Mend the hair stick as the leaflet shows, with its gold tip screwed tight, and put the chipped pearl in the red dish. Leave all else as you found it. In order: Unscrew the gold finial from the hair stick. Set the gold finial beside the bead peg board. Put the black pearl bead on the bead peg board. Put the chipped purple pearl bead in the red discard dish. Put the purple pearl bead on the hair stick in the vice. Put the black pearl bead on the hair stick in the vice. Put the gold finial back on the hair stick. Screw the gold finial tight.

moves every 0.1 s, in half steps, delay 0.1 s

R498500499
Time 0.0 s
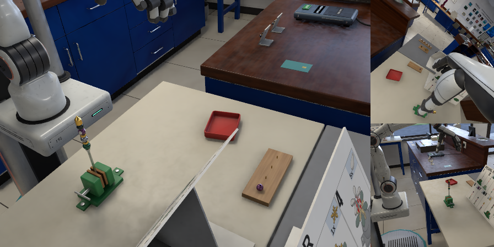C538 R475551411500600500582500442136t521485675i530648677m506649678r482650673l460647646e368520486

Ri499500500m500498500
Ri497500500m500473498r500485502l500497502
Ri494500500m501437479r501441491l502469509
Ri493500499m502423446r502417458l509424494
Rm503446439r503431425l510414454
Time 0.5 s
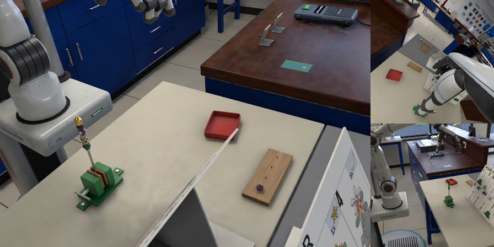C538 R474551411500600500582500442126t521485675i527648677m506616673r482625674l461638650e368520486

R500498500m502478458r502469435l506446436
Rl501487452
Rm500499491r501500492l499502479
Ri500501500m500500493r501500497l501502491
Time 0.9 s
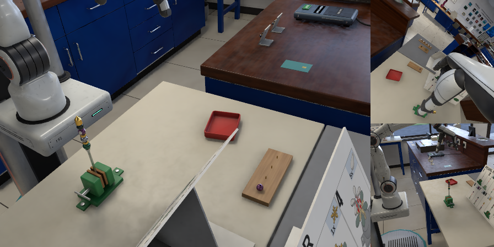C538 R475551411500600500581500442097t521484675i522643678m509562612r485557597l469554593e368520486

R498500499t500506501i500496500
R496502499500502500500t500511501i500490500l501500498
R495502496500504500500t500513501i500488500
R493504496500504500500t500513500i500489500
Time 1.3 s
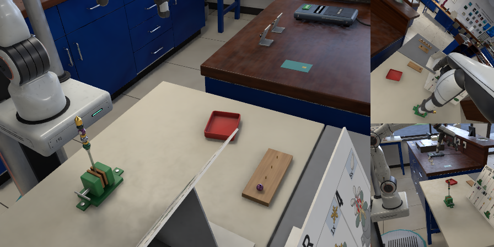C538 R474551411500600500581500442088t522491676i522638678m509562605r486557594l470556585e368520486

R490508492500504500500t500512500i500488500
R487510489500504500500t499512500i499488500
R485512489500504500500t500513500i500489500
R483514488500504500500t500512500i500489494
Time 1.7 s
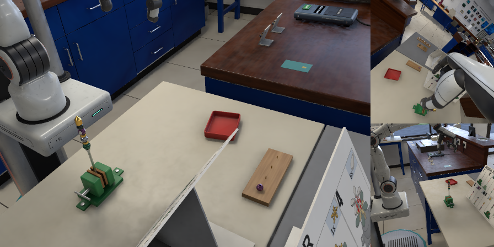C538 R473553409500600500579500439063t521507677i522622678m509562605r486557594l470555585e367520487

R482516486500504500500t501510499i500488488
R479518480500504500500t500509494i501488481
R477522480500504500500t500510486i502489484
R474524477500504500500t500508483i502490491
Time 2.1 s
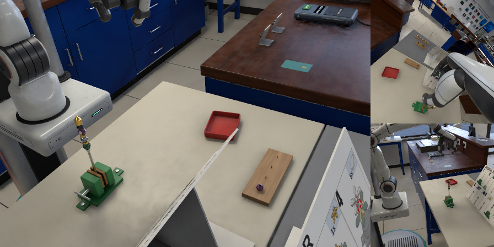C538 R469556406500600500578500437040t522521675i522605665m509562605r486557594l470555585e366520489

R472526476500504500500t500503491i502490498
R470528475498504499500t501506491i500495500
R469530473498504499500t502510495i500495500
R467532472499504502500t502511496i500497500
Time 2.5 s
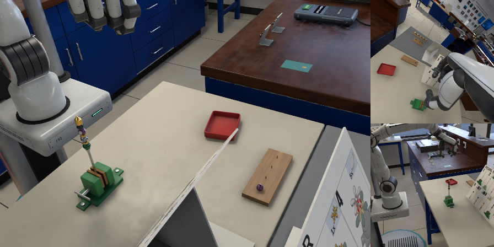C538 R463562401501600500576500435026t522530659i524593657m509562605r486557594l470555585e365521492

R467532472499504502500t501508499
R467532472500506500500
R467534472500506500500
R469534473
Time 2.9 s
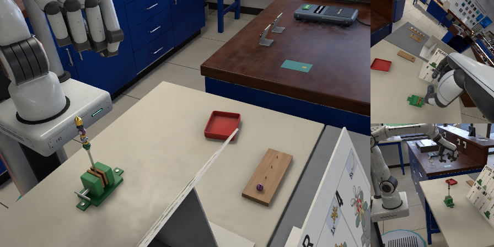C538 R456569395500600500573500432013t524541655i524591657m509562605r486557594l470555585e366521494

R471534474497504501500t500501500
R470534475
R472534476500504500500t500498499i500498499
R475532479500504500500t501501498i501495498m500500498r500501498l501500498
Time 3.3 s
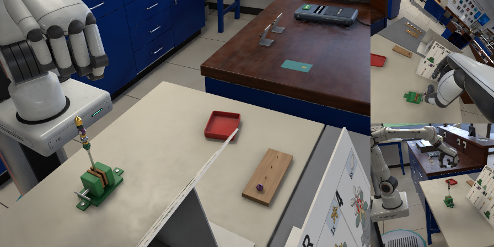C538 R450577389500600500572500430012t524543655i524591657m509562605r486557594l470555585e367521495

R478532482499506502500t500501500i500499500m500500501r499500500l501500500
R482528486i500501500r500500501
R485526487500504500500l500500501
R489524490498504499500
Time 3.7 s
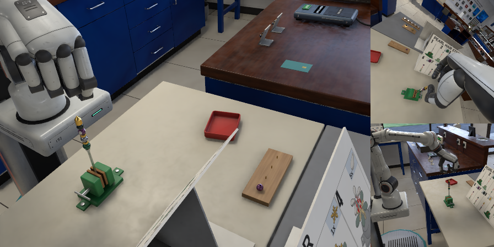C538 R445585384500600500569500428011t524543655i525590656m509561605r486557594l470555584e368521495

R490524492500504500500
R491520495500504500500
R495516496500504500500
R498514499497504501500
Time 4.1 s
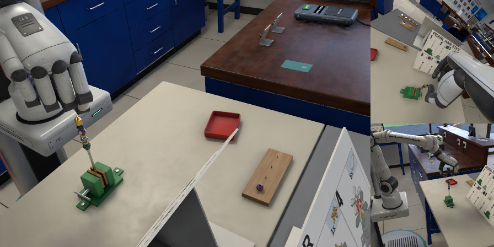C538 R443589383500600501567500426011t524543655i525590656m509561606r486557594l470555585e369521495

R498510499497504501500
R498504499500504500500
R498502499
R500500500500502500500
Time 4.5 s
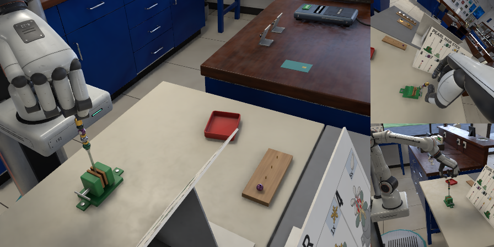C538 R442591383500600500565500424011t524543655i525590656m509561606r486557594l470555585e368521495

hold
hold
hold
R499502502
R499506502
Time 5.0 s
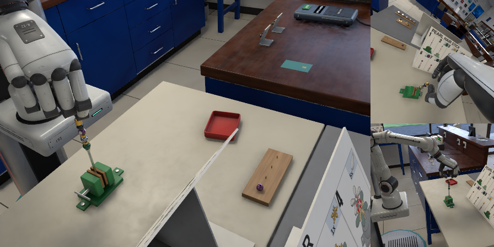C538 R443592383500600500564500423011t524543655i525590656m509561606r486557594l470555585e368521495

R499512502
R500516500
R502520501
R501522503
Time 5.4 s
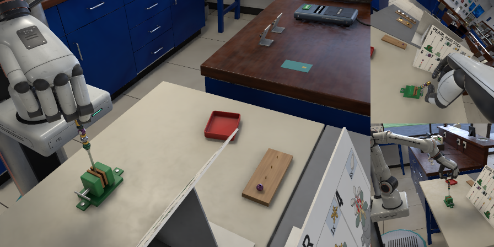C538 R443595383500600500564500423011t524543655i525590656m509561606r486557594l470555585e368521495

R499522502
R498518499
R498512499
R499508502
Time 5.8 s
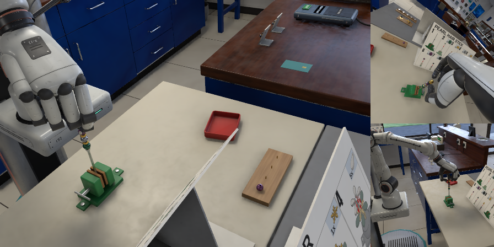C538 R443599383500600500564500423011t524543655i525590656m509561606r486557594l470555585e368521495

hold
R500500500
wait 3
Rt500503500i500498500
Rt500505500i500495500
hold
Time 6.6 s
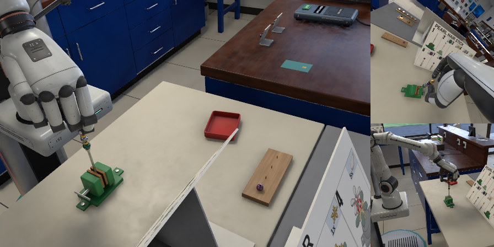C538 R443600383500600500564500423010t524544655i525590656m509561606r486557594l470555585e368521495

Rt500503500i500495500
Rt500502500i500495500
Rt500502500i500495500
Rt500503500i500495500
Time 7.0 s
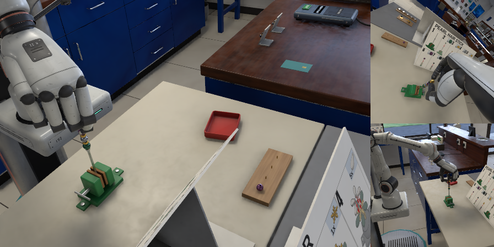C538 R443600383500600500564500423003t524549655i525584657m509561606r486557594l470555585e368521495

Rt501504500i501495500
Rt500504500i500500499
Rt501501498i501497498m500500499r500500499
Rt501505496i501493496m500500496r500500496l500501497
